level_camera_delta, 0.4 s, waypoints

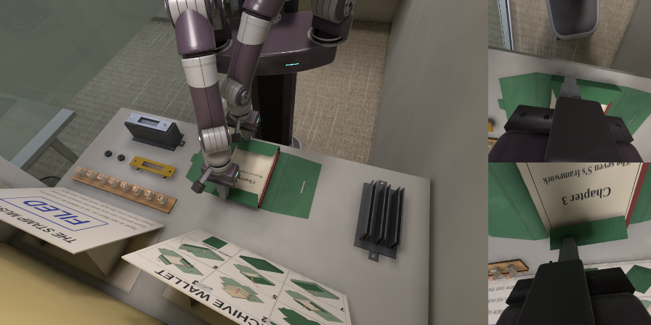R -134 682 342, -6 99 -15, 94 1 -35, 0. L -62 678 552, 4 99 13, 93 0 -36, 0. Base. Camera 722, -9 83 55, 99 11 0

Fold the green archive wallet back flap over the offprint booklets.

R498476494505500498500 L502479506498500500500 B500500500
